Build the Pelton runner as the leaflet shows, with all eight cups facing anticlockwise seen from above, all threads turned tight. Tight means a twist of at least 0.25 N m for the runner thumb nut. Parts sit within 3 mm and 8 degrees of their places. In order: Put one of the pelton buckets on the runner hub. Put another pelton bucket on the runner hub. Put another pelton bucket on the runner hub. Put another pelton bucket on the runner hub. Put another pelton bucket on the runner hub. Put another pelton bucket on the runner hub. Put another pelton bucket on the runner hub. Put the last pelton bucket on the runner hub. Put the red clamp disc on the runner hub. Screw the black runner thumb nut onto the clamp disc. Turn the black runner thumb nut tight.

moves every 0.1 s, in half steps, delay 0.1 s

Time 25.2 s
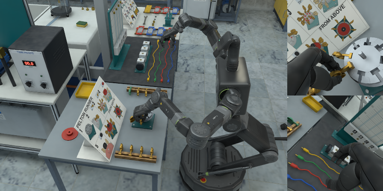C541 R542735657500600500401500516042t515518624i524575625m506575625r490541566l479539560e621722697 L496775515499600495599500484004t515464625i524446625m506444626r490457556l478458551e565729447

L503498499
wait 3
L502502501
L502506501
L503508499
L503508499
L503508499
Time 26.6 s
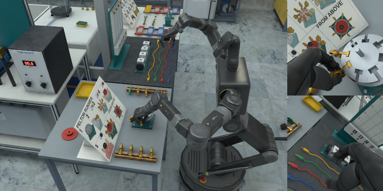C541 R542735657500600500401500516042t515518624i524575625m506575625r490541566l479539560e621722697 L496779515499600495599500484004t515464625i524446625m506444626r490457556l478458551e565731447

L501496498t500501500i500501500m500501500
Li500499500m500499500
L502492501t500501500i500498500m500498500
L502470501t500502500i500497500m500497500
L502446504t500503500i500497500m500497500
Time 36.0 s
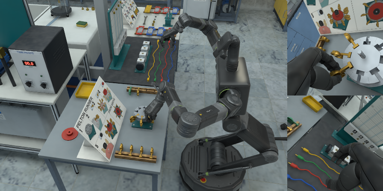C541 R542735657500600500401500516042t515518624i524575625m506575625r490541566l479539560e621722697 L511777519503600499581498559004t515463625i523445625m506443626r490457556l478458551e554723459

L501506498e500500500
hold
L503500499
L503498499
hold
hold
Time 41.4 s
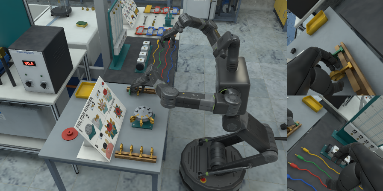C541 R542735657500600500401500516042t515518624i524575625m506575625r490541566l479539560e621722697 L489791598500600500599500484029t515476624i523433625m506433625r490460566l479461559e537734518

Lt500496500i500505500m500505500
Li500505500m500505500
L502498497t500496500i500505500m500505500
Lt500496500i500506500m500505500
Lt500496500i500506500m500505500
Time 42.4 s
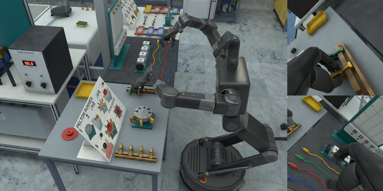C541 R542735657500600500401500516042t515518624i524575625m506575625r490541566l479539560e621722697 L489791598500600500599500484007t516468625i524445626m506446626r490460566l479461559e537734518

Lt501488496i498508497m500505496r500500497l501500497
Lt500491497i499506498m500504498r500500497l501500497
Lr500500497l501499497
Lr500500497l501500498
Lt500490497m499506497r500500497l500500498
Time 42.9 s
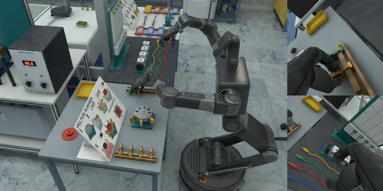C541 R542735657500600500401500516042t515518624i524575625m506575625r490541566l479539560e621722697 L489791598500600500599500484005t516466624i524447625m507446625r490460562l479460555e537734518

Lt501489497i499506498r500500497l500500498
Lt501487496i498507497m499507496l500500498
Lr500499497l500499498
Lt501488496
Li499506498l500499499
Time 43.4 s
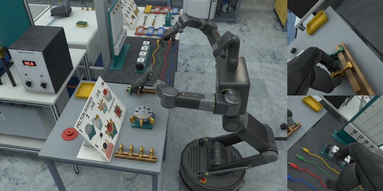C541 R542735657500600500401500516042t515518624i524575625m506575625r490541566l479539560e621722697 L489791598500600500599500484005t516466624i523447625m506446625r490459558l479460552e537734518

hold
L500496500r500499499l500499499
L498490499
L498470499e501480506
L500444496500498500500r499499499
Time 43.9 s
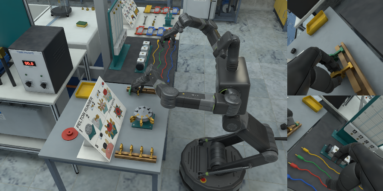C541 R542735657500600500401500516042t515518624i524575625m506575625r490541566l479539560e621722697 L488789598500600500599500484005t515466624i524447625m506446625r490458556l478459551e537732518

L510426478500486500500t501490497i499505498m499506497
L519420455500472500500t500492498i499504499m499505498r500499499
L527424436501458498500t500490497
L533436426501450498500t501489496i499505498m500506497r500499500e508452469
L535442420500446500500t501487496i499506498m500507497
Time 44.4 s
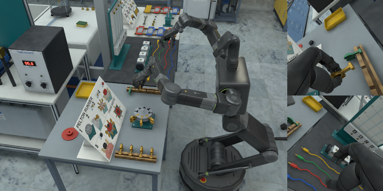C541 R542735657500600500401500516042t515518624i524575625m506575625r490541566l479539560e621722697 L493772588500600501600500507005t515466624i523447626m506446625r490457556l478459551e538723513

L536446418500444500500
L537456417501444498500e509468468
L537468412499444497500e517452466
L539478409499444497500e525436464
L541488410498446499500e531434463
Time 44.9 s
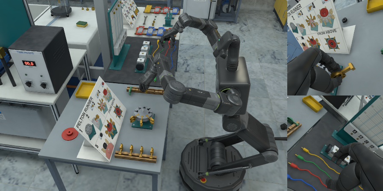C541 R542735657500600500401500516042t515518624i524575625m506575625r490541566l479539560e621722697 L504761565500600502581499559005t515466624i524448626m506446625r490457556l478459551e542708501

L542492405498446499500e535434463
L543498404501444498500e540436464
L542498405501444498500e542440465
L540502407499446497500e532464461
L537520417499450497500e514494459
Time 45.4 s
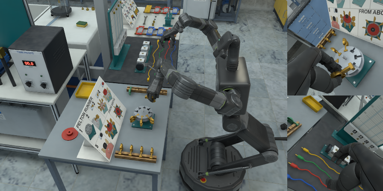C541 R542735657500600500401500516042t515518624i524575625m506575625r490541566l479539560e621722697 L514760543499600502547498588005t515466624i524448626m506446625r490457556l478459551e551695493

L530544431499460497500e501514465
L517550459500476500500
L508546484
L503528495
L502510497
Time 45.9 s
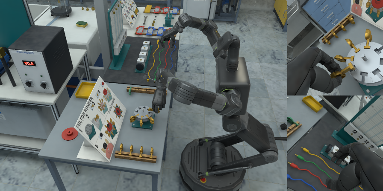C541 R542735657500600500401500516042t515518624i524575625m506575625r490541566l479539560e621722697 L519771531499600502524498597005t515466624i524448626m506446625r490457556l478459551e551697486

hold
hold
hold
hold
L501502498502494497500
L501506498506486494500
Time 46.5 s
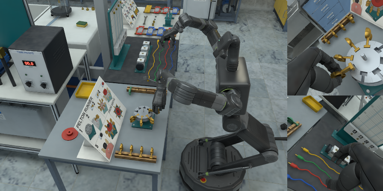C541 R542735657500600500401500516042t515518624i524575625m506575625r490541566l479539560e621722697 L519772531499600502524498597005t515466624i524448626m506446625r490457556l478459551e551697486

L499506497505484496500
L500504496
L502502497
L504502498
L501504498
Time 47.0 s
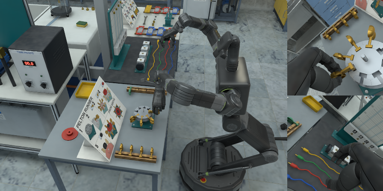C541 R542735657500600500401500516042t515518624i524575625m506575625r490541566l479539560e621722697 L519773531501600505515495599005t515466624i524448626m506446625r490457556l478459551e550699486

L501506498
L501506498
hold
Lt502487496m499508496
hold
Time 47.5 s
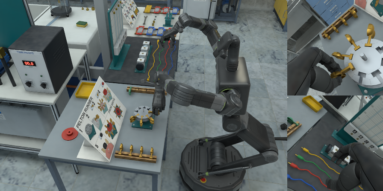C541 R542735657500600500401500516042t515518624i524575625m506575625r490541566l479539560e621722697 L519775531501600505515495599005t515466624i524448626m506446625r490457556l478459551e549700486

hold
L502500497
L502504497
L502506497500502500500
L501508498
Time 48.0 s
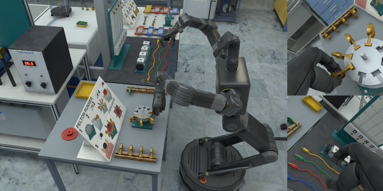C541 R542735657500600500401500516042t515518624i524575625m506575625r490541566l479539560e621722697 L519776531501600505516495599005t515466624i524448626m505446625r490457556l478459551e549700486

L501508498
L502508497
L502504497
hold
hold
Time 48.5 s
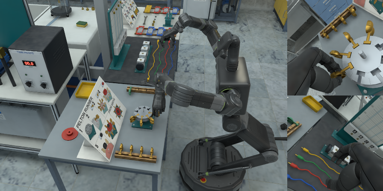C541 R542735657500600500401500516042t515518624i524575625m506575625r490541566l479539560e621722697 L519778531501600505516495599005t515466624i524448626m505446625r490457556l478459551e549701486

Lt501490497i499504498m500505497
Lt500497499i500501499m500502499
L501496498t500501500i500499500m500499500
L501492498t500501500i500499500m500499500
L501470498t500502500i500498500m500498500
L500446496t500502500i500497500m500497500
L501424491500508500500t500506500i500493500m500493500r500501501l500501501e526464486
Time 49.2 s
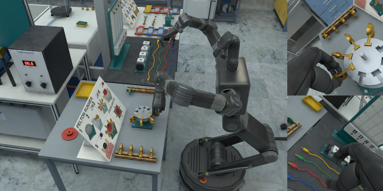C541 R542735657500600500401500516042t515518624i524575625m506575625r490541566l479539560e621722697 L519774531501600505516495599010t515469624i524445626m506444626r490457556l478459551e549700486

L502412485500518500500t500511500i499485500m500487500r500500503l501502503e534460477
L501414477500532500500t500515500i500482500m500483500r500501504l501502505e539466461
L500422467499544502500t500517500i500482500m500482500r500503505
L499432461499550502500t500516500i500483500m501483500r500502506
L498438458499554502500t500510500l500500502
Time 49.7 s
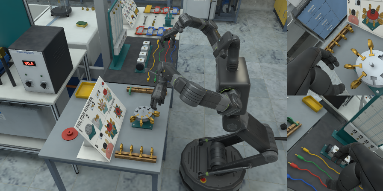C541 R542735657500600500401500516042t515518624i524575625m506575625r490541566l479539560e621722697 L518751524502600504547496588054t515489624i524421626m506420626r490460562l479461556e561691473

L499442461499554502500t500503500
L499442461499554502500t500499500r500500502l500500502
L499442461499554502500e547514435
L499444461501554503500l500500502e547518438
L500442460501554503500
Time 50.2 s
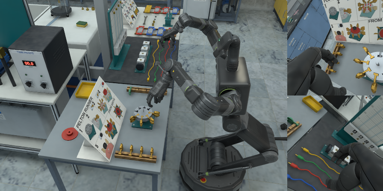C541 R542735657500600500401500516042t515518624i524575625m506575625r490541566l479539560e621722697 L517736514502600502584497554062t515492624i524415626m507415625r490460566l478461558e573695456

L500442460499554502500
L499442461498554503500
L499442461498554503500l501500500
L499444461499554502500
L499448464499550502500
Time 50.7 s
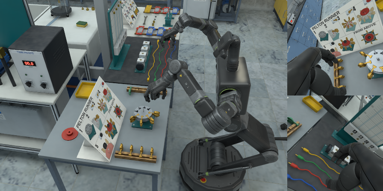C541 R542735657500600500401500516042t515518624i524575625m506575625r490541566l479539560e621722697 L517720503501600501600499506062t515492624i524415626m507415625r490460566l479461559e581703444

L500458474499538502500
L502472482499526502500
L501484491500514500500
L500494496500506500500
hold
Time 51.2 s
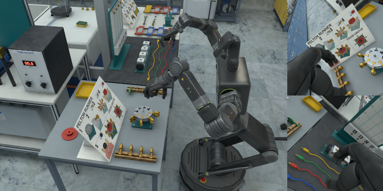C541 R542735657500600500401500516042t515518624i524575625m506575625r490541566l479539560e621722697 L517714499500600500599500484062t515492624i524415626m507415625r490460566l479461559e583706442

L500498500
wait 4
L502500501
hold
L502500501
L502498501
hold
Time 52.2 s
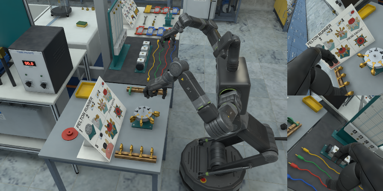C541 R542735657500600500401500516042t515518624i524575625m506575625r490541566l479539560e621722697 L517714499500600500599500484062t515492624i524415626m507415625r490460566l479461559e583706442

hold
B500502500
B500509501
B501520502
B501530503
B502540505
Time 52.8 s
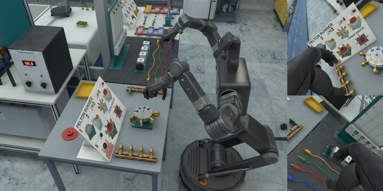C541 R540735650500600499401500515042t515518624i524575625m506575625r490541566l479539560e619722689 L516713492500600500599500485062t515492624i524415626m507415625r490460566l479461559e582706434

B502547506
B502554506
B502559506
B502562507
B502563507
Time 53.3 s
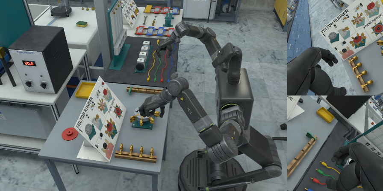C541 R532735617500600500401500513042t515518624i524575625m506575625r490541566l479539560e610722660 L512714459500600500599500487062t515492624i524415626m507415625r490460566l479461559e579706403

B502563507
B502561507
B502557507
B502553506
B502545505
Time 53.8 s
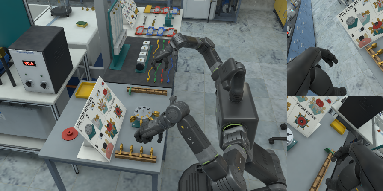C541 R525734582500600500401500510042t515518624i524575625m506575625r490541566l479539560e602722627 L508714423500600500599500490062t515492624i524415626m507415625r490460566l479461559e578706370

B501537504
B501527503
B501518502
B501508501
hold
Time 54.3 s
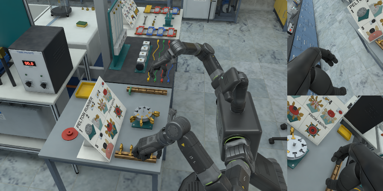C541 R522734567500600500400500509042t515518624i524575625m506575625r490541566l479539560e599722614 L507714408500600500600500491062t515492624i524415626m507415625r490460566l479461559e577705356

hold
hold
hold
L500500496
hold
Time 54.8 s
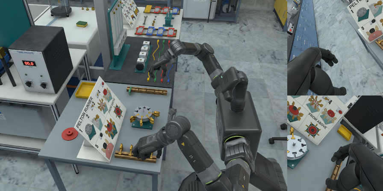C541 R522735568500600500400500509042t515518624i524575625m506575625r490541566l479539560e598722614 L507714409500600500600500491062t515492624i524415626m507415625r490460566l479461559e577706356

hold
hold
R498506477
R495516449
R491526421500502500500
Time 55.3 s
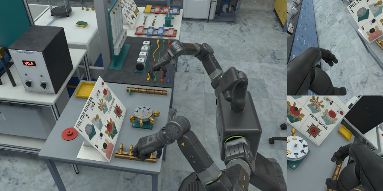C541 R522736563500600500400500509042t515518624i524575625m506575625r490541566l479539560e595721613 L507714409500600500600500491062t515492624i524415626m507415625r490460566l479461559e577706356

R489532403
R488536393500502500500e432472466
R488538393500502500500e426468455
R487538390500502500500
R487538390
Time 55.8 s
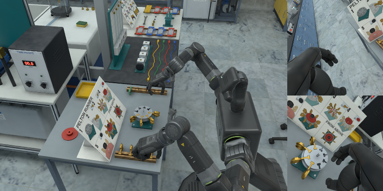C541 R519745538500600500401500511042t515518624i524575625m506575625r490541566l479539560e581715605 L507714409500600500600500491062t515492624i524415626m507415625r490460566l479461559e577706356

R488536393499502502500
R488536393499504502500e419482419
R489538391e423484413
R489538391e427492406
R491538392500502500500e433496400
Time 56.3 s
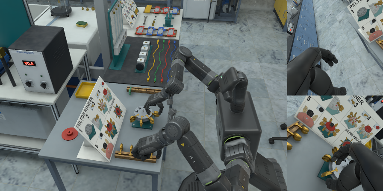C541 R515757505500600500401500514042t515518624i524575625m506575625r490541566l479539560e555710579 L507714409500600500600500491062t515492624i524415626m507415625r490460566l479461559e577706356

R488538393e440502397
R489538395499502502500e449508394
R490542401499502502500e457518401
R492552416499502502500e465524414
R494562435
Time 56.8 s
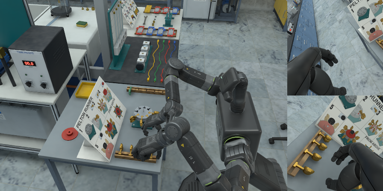C541 R511769477500600501401500516042t515518624i524575625m506575625r490541566l479539560e542713552 L507714409500600500600500491062t515492624i524415626m507415625r490460566l479461559e577706356

R499558464
R501546487
R501526498
R502510501
hold
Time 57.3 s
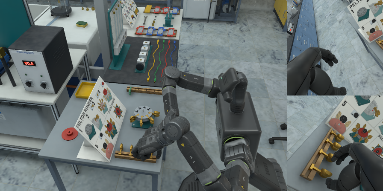C541 R511780471500600501401500516042t515518624i524575625m506575625r490541566l479539560e539719546 L507714409500600500600500491062t515492624i524415626m507415625r490460566l479461559e577706357

hold
hold
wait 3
R502498504
R503498507
hold
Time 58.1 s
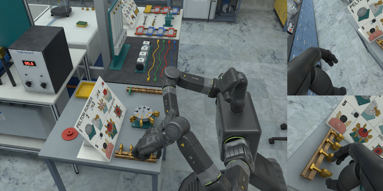C541 R511780472500600500401500516042t515518624i524575625m506575625r490541566l479539560e539719546 L507714409500600500600500491062t515492624i524415626m507415625r490460566l479461559e577706357

hold
R502498501
hold
R502506501t500504500i500495500m500495500
R503528499t500505500
R504546498498500499500i500495500m500495500
R504550498t500504500i500495500m500495500e494524494
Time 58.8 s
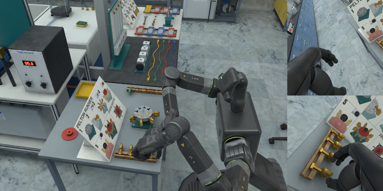C541 R511783472500600500401500516036t515521624i524571625m506571625r490541566l479539560e539721546 L507714409500600500600500491062t515492624i524415626m507415625r490460566l479461559e577706357

R502540501t500504500i500495500m500495500
R503518502i500495500m500495500
R503504502t500504500i500495500m500495500
Rt500504500i500495500m500495500
Rt500504500i500494500m500495500
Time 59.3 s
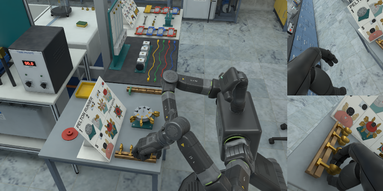C541 R511792471500600500401500516022t515527624i524563626m506563625r490541566l479539560e538725545 L507714409500600500600500491062t515492624i524415626m507415625r490460566l479461559e577705356

Rt500504500i500494500m500495500
Rt500504500i500494500m500495500
Rt500504500i500494500m500495500
Rt500504500i500494500m500495500
Rt499500500i500499499m500494500
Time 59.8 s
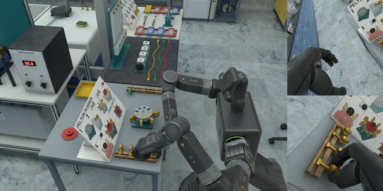C541 R511792471500600500401500516009t515532625i524556626m506556626r490541566l479539560e538725545 L507714409500600500600500491062t515492624i524415626m507415625r490460566l479461559e577705356

Rt500503499i499496498m500499499
Rt500509497i498494497m500497497r500500498l500500499
Rt501516495i498492497m500496496r500500497l501500497
Ri498491497m500495497
Rr500500497l501501497
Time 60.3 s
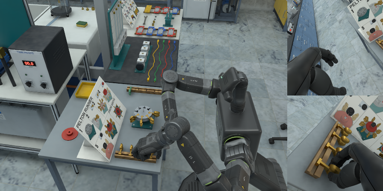C541 R511792471500600500401500516006t515534624i524555626m506554625r490541564l479539558e538725545 L507714409500600500600500491062t515492624i524415626m507415625r490460566l479461559e577705356

Rm499494498r500500497l501500498
Rl500500498
Rr500500497l500500498
R499496502
R499486502r500501497l500501498
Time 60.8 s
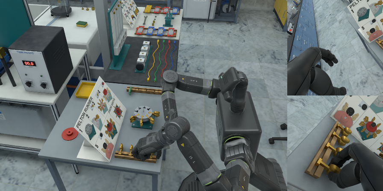C541 R511792471500600500401500516006t515534624i524555626m506554625r490540560l479540554e538725545 L507714409500600500600500491062t515492624i524415626m507415625r490460566l479461559e577705356

R498460503
R497434512499492502500
R489418531499476502500r499501498l500501498
R479418551499462502500e529462585
R471430567499450502500e537478605
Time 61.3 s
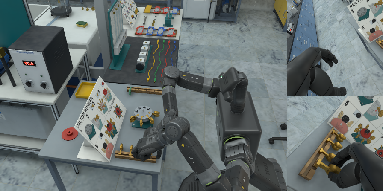C541 R510780474500600500400500508005t515534624i524554626m506554625r490541558l479541552e540719551 L507714409500600500600500491062t515492624i524415626m507415625r490460566l479461559e577705356

R471442572496444502500t502514496r500501499e544494609
R469446575496444502500
R469452575498444503500
R465458577498442503500
R464472582499442502500
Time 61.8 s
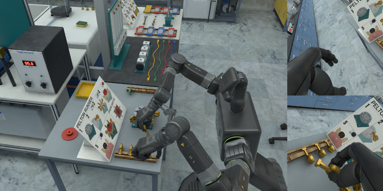C541 R500763495498600497411497455005t515534624i524554626m506554625r490543556l478541551e554719583 L507714409500600500600500491062t515492624i524415626m507415625r490460566l479461559e577706356

R462484585498442503500
R461492587498440503500
R461496587498442503500
R463498588498442503500
R462498589498440503500
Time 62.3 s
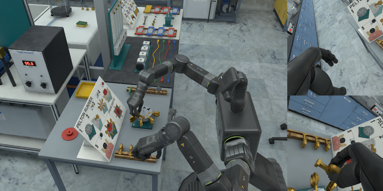C541 R490760515499600494442495419005t515534624i524554626m506554625r490543556l478541551e558729591 L507714409500600500600500491062t515492624i524415626m507415625r490460566l479461559e577706356

R463506583498442503500
R467526574501448503500e469514463
R476544556501460503500e474514467
R488548530501478503500
R497544512
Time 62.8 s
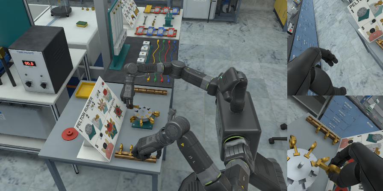C541 R480767536500600491488491401005t515534624i524554626m506554625r490543556l478541551e552736584 L507714409500600500600500491062t515492624i524415626m507415625r490460566l479461559e577706356

R502524504
R502508501
R502500501
hold
hold
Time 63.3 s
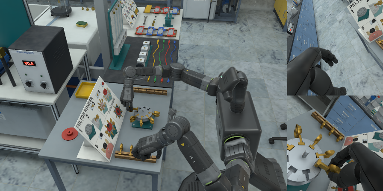C541 R479772537499600492490492401005t515534624i524554626m506554625r490543556l478541551e552738584 L507714409500600500600500491062t515492624i524415626m507415625r490460566l479461559e577706356

hold
R502500501497502501500
R501504503496508502500
R501506503496508502500
R501506503
R502506501t503514496m500494497r500501500
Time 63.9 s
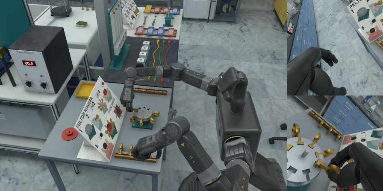C541 R479773537498599490486490402005t515534624i524554626m506554625r490543556l478541551e553740586 L507714409500600500600500491062t515492624i524415626m507415625r490460566l479461559e577706356

R503506499
R503504499
hold
hold
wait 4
R503498499
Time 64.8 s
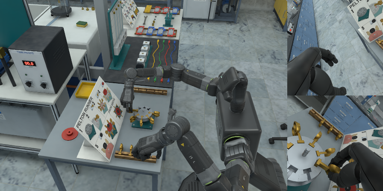C541 R479775537498599490486490402005t515534624i524554626m506554625r490543556l478541551e553741586 L507714409500600500600500491062t515492624i524415626m507415625r490460566l479461559e577706356

hold
hold
hold
R502500501
R502504501
R502506501
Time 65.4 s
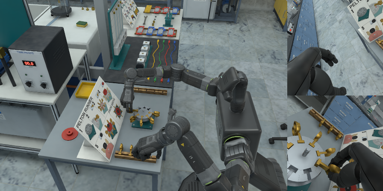C541 R479776537498599490486490402005t515534624i524554626m506554625r490543556l478541551e553741586 L507714409500600500600500491062t515492624i524415626m507415625r490460566l479461559e577706356

R502508501
R502508501
R503508499
R503504499
hold
